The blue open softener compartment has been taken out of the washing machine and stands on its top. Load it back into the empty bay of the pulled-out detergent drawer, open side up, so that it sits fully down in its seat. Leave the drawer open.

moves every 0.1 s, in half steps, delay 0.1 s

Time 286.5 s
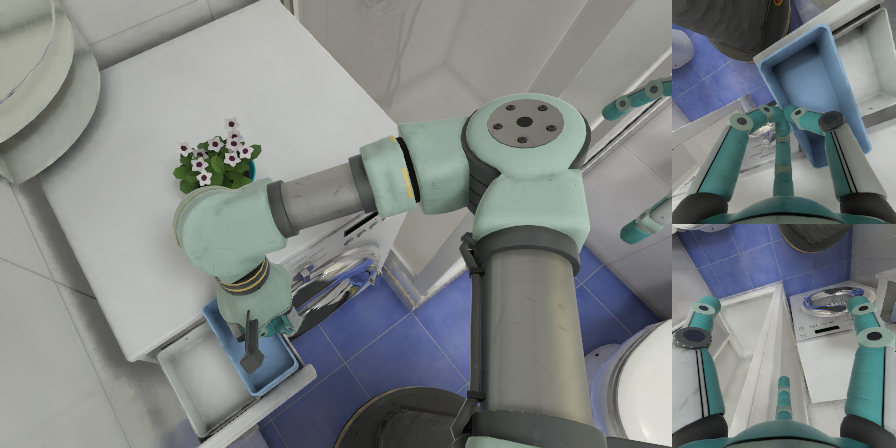C566 R583580301500600499401500515142t500418647i571541647m429541647e647526274 L481648273512597479421496439000t500508646i505496645m495495644e541572294

L505538493510500508500
L503536495
L502534500505500505500
L500534502e502526489
L498534502500500500500e496524491
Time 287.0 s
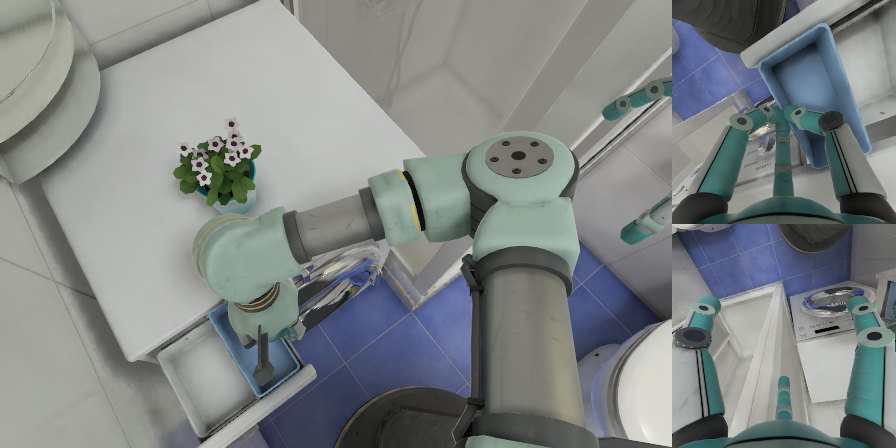C566 R583580301500600499401500515142t500418647i571541647m429541647e647526274 L482656273508598483421496439000t500508646i505496645m495495644e543581292

L498532502495500497500
L499534504493500493500
L499530504493500493500
L497526505493500495500
L498520502495500497500
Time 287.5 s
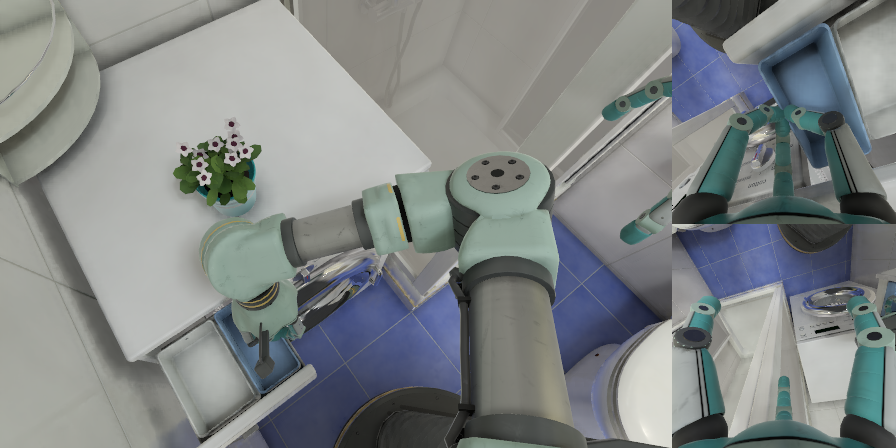C566 R583580301500600499401500515142t500418647i571541647m429541647e647525274 L481665274512597478421496439000t500508646i505496645m495495644e540586290

L500514502
L502508500
L502502498500500500500
hold
hold
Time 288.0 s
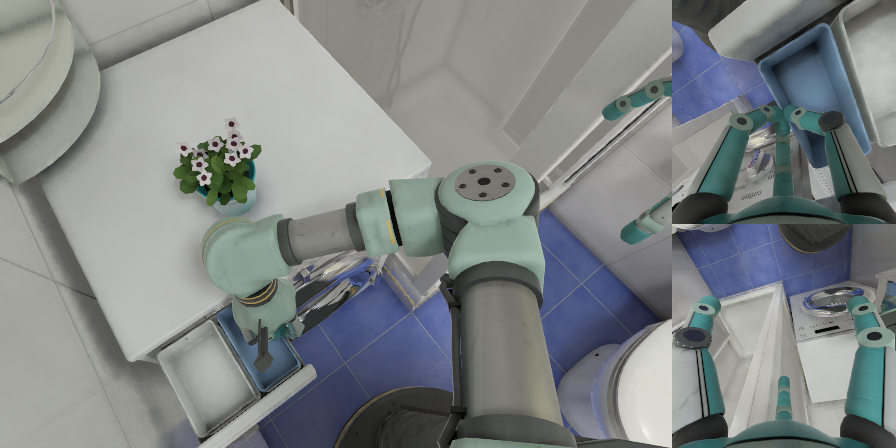C566 R583580301500600499401500515142t500418647i571541647m429541647e647525274 L481667274513597477421496439000t500508646i505496645m495495644e539587290

hold
Lt500487493i484510489m515510490
L502498498t500501500i499500500m501500500
L502496498t500501500i501499500m499499500
L502494498t500502500i502499500m498499500
L502490498t500503499i503499499m497499499
L502482498t500508500i508496500m493497500
